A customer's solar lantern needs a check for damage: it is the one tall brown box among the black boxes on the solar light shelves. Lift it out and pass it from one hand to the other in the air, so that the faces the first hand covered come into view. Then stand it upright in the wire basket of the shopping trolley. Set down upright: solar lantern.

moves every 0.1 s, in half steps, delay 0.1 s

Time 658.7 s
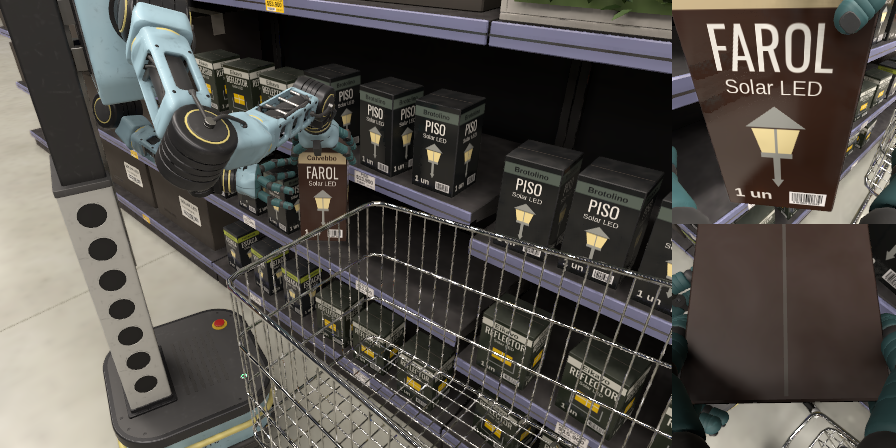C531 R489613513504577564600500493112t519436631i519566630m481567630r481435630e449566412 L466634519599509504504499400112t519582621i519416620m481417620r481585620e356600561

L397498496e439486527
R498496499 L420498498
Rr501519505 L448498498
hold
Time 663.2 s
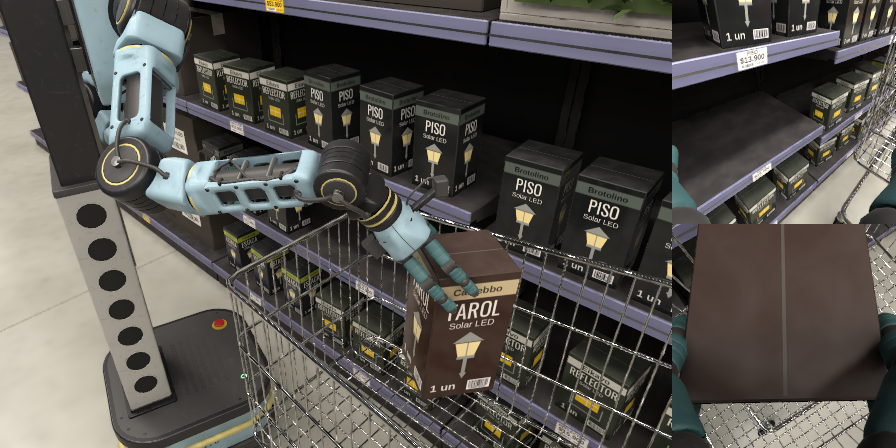C531 R536617398565576509516498401112t518435631i519566631m481566630r481434630e427579416 L450634518600509504504499400112t519582621i519416620m481417620r481585620e346597565

R497636503
R495630502
R495618502
R494594504
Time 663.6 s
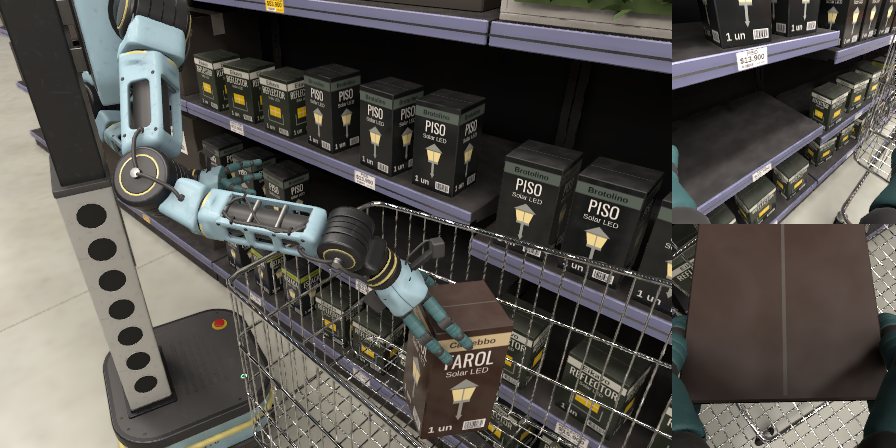C531 R536640397565575509516498401112t518435631i519566631m481566630r481434630e431585422 L450634518600509504504499400112t519582621i519416620m481417620r481585620e346597565

R496566505
R496536505
hold
hold
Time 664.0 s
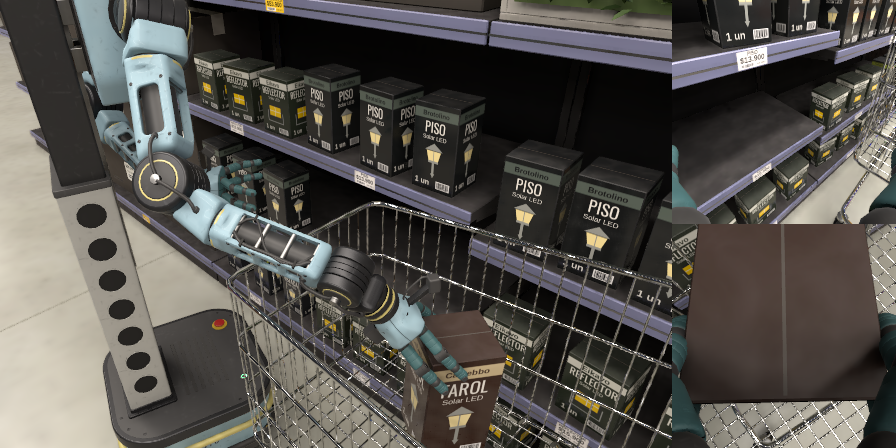C531 R536652398565576509516498401112t518435631i519566631m481566630r481434630e434586424 L450634518600509504504499400112t519582621i519416620m481417620r481585620e346597565

hold
hold
hold
hold
hold
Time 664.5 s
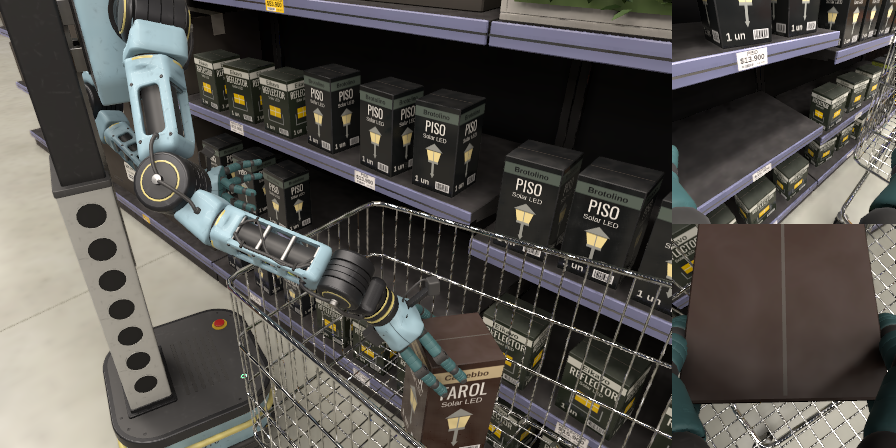C531 R536652398565576509516498401112t518435631i519566631m481566630r481434630e434587425 L450634518600509504504499400112t519582621i519416620m481417620r481585620e346597565

R497492501
hold
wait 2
R497508501
R497524501
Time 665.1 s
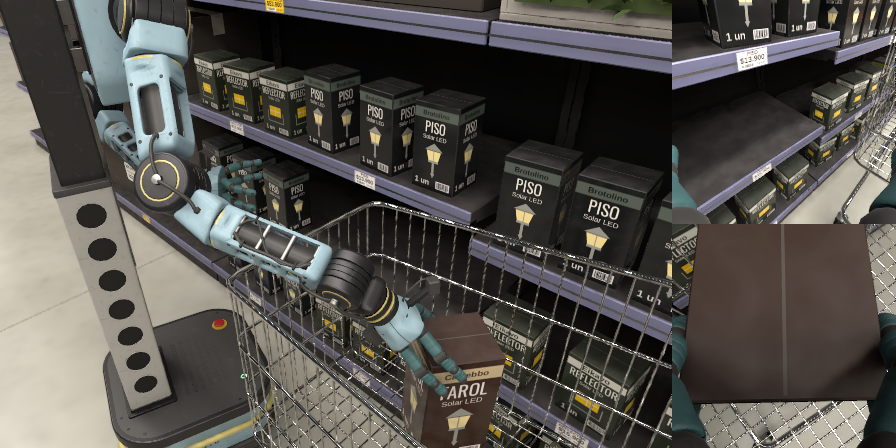C531 R536652398565576509516498401112t518435631i519566631m481566630r481434630e434587425 L450634518600509504504499400112t519582621i519416620m481417620r481585620e346597565

R497530503
R499526504
R497518501
R497514501
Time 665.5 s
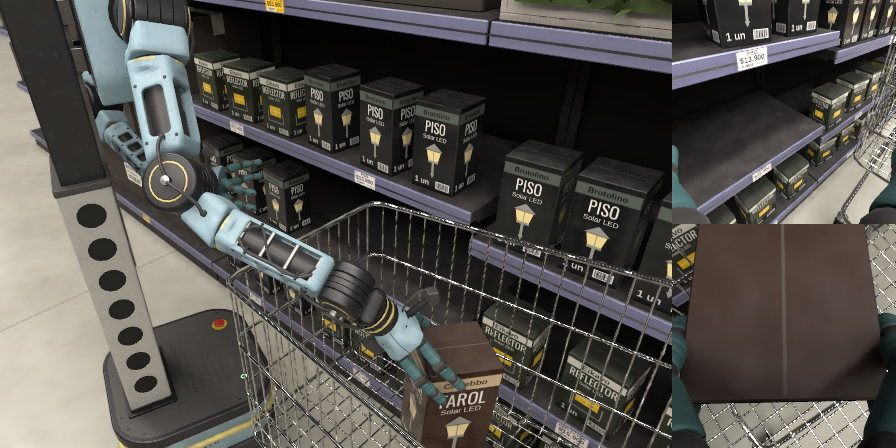C531 R536658398565576509516498401112t518435631i519566631m481566630r481434630e437587427 L450634518600509504504499400112t519582621i519416620m481417620r481585620e346597565

hold
Rt500519505i500470506m500478505
hold
hold
R501504503499502502500t500509503i500485504m500489503r500509503
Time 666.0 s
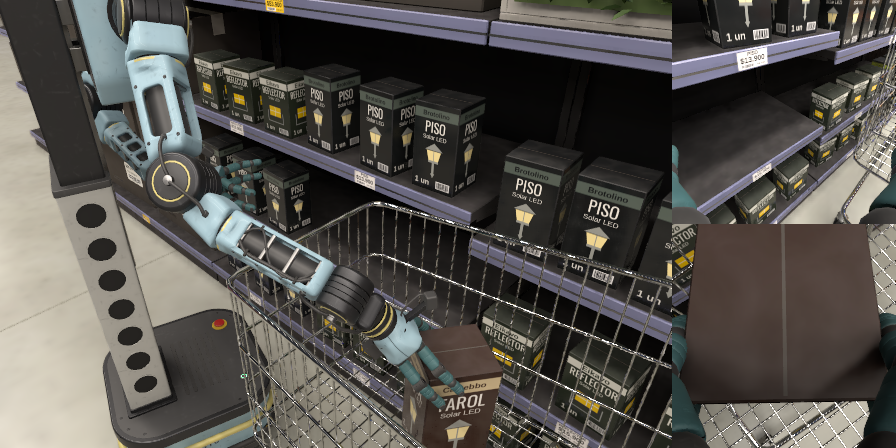C531 R536659398565575509516498401112t518435631i519566631m481566630r481434630e438588427 L450634518600509504504499400112t519582621i519416620m481417620r481585620e346597565

Rt499500500i500499500m500501500r500499500
Rt500498500i500502500m500502501r500498500
R499502504500500500500t500496499i500503499m500503500r500496499
Rt500491495i500507495m500507496r500491495
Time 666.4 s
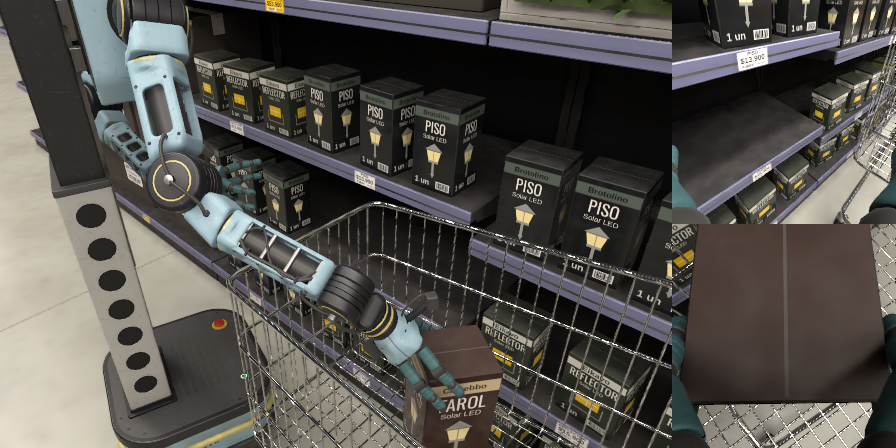C531 R536659398565576508515498401112t518431630i519572629m481572628r481430629e438588427 L450634518600509504504499400112t519582621i519416620m481417620r481585620e346597565

Rt500487491i500511492m500510493r500487492
Rt500490493i500511491m500509493r500490494
R499498502t500496497i500505496m500506494r500496497
Rt500501500i500499500m500502498
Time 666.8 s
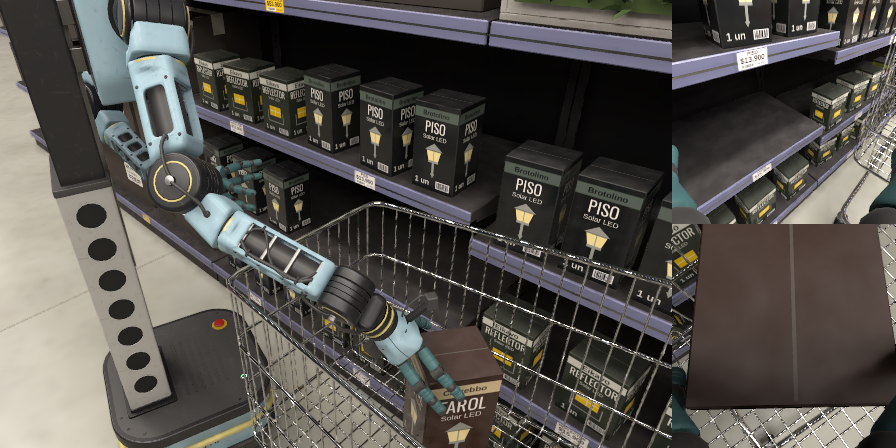C531 R536659398565576508515498401112t518419622i519581621m481582621r481420622e438588427 L450634518600509504504499400112t519582621i519416620m481417620r481585620e346597565

Rm500498501r500501500
R494490500i500499501m500499501
R485474499i500499501
R477448498m500499501
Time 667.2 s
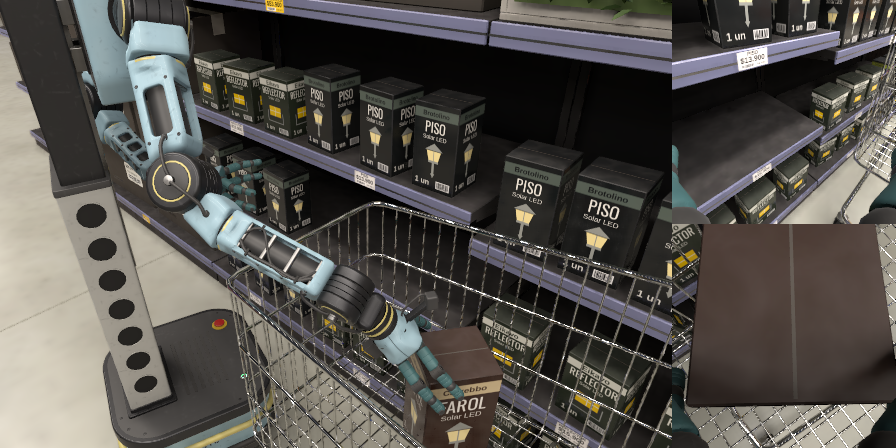C531 R535658398565576508515498401112t518421622i519580622m481580622r481421623e436588427 L450634518600509504504499400112t519582621i519416620m481417620r481585620e346597565

R471420498
R471396498
R475380499
R481370499
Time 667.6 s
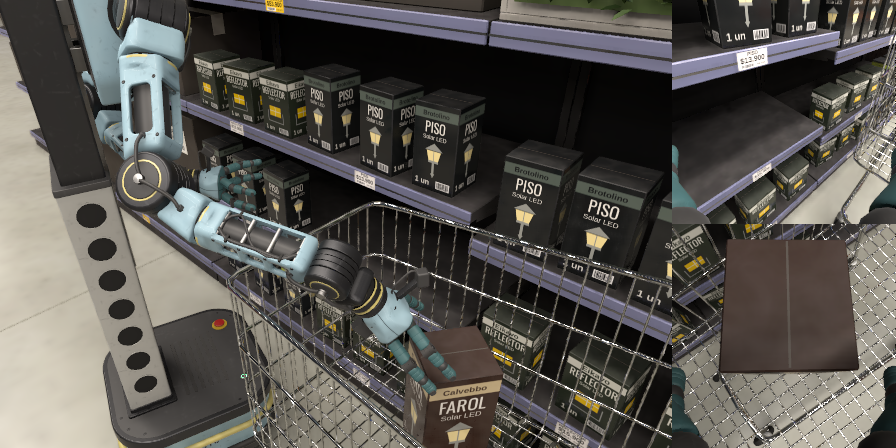C531 R530642397565576508515498401112t518421622i519579623m481579623r481421623e426585422 L450634518600509504504499400112t519582621i519416620m481417620r481585620e346597565

R487366501e464464463
R491370501
R495380502
R497398501
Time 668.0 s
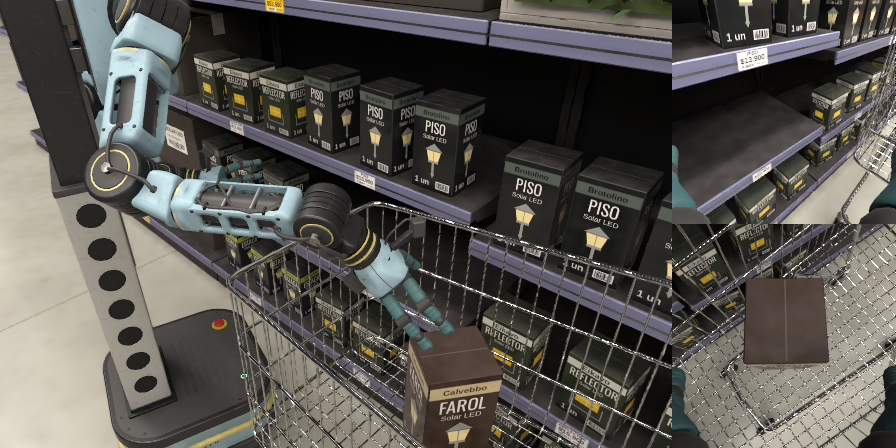C531 R529620397565576508515498401112t518421622i519579623m481579623r481421623e420579416 L450634518600509504504499400112t519582621i519416620m481417620r481585620e346597565

R499422502
R501448503
R501472503
hold
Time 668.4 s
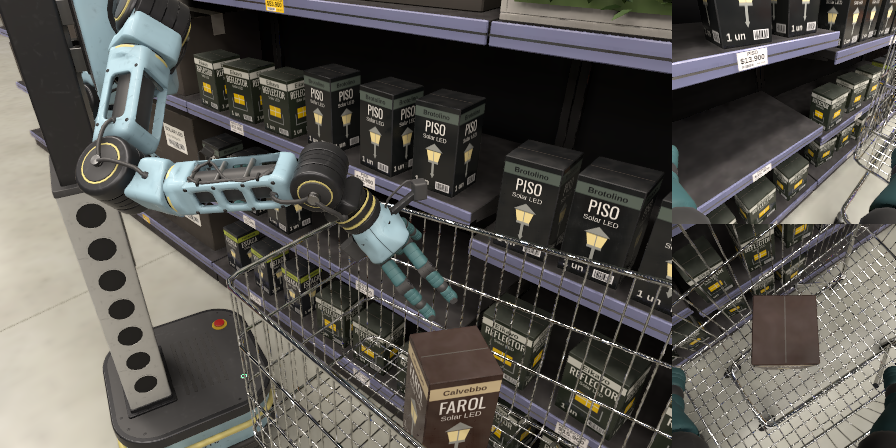C531 R529610397565576508515498401112t518421622i519579623m481579623r481421623e420577414 L450634518600509504504499400112t519582621i519416620m481417620r481585620e346597565

hold
hold
hold
hold
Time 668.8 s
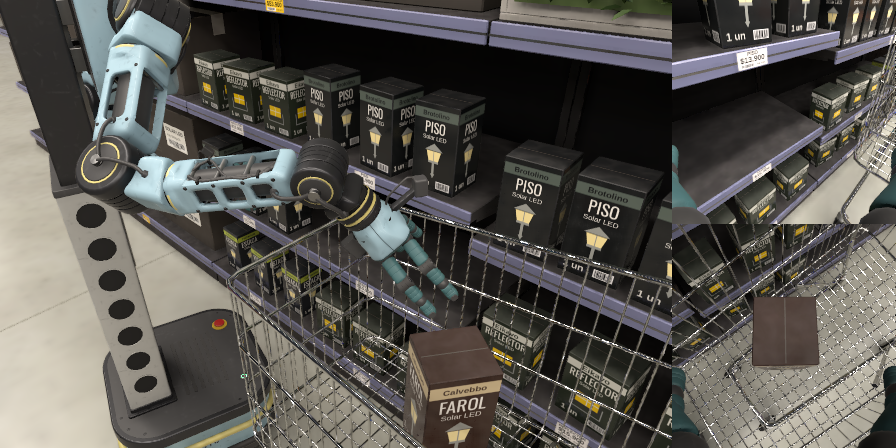C531 R529610397565576508515498401112t518421622i519579623m481579623r481421623e420577414 L450634518600509504504499400112t519582621i519416620m481417620r481585620e346597565

R499500502
hold
hold
hold
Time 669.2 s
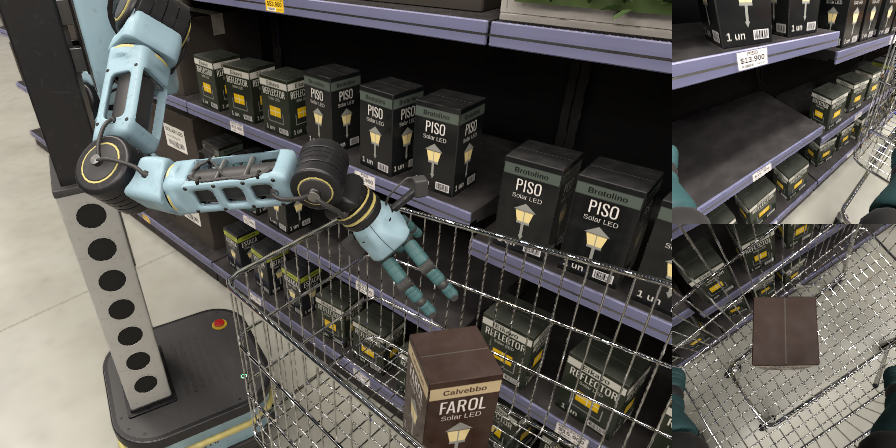C531 R529610397565576508515498401112t518421622i519579623m481579623r481421623e420577414 L450634518600509504504499400112t519582621i519416620m481417620r481585620e346597565

done
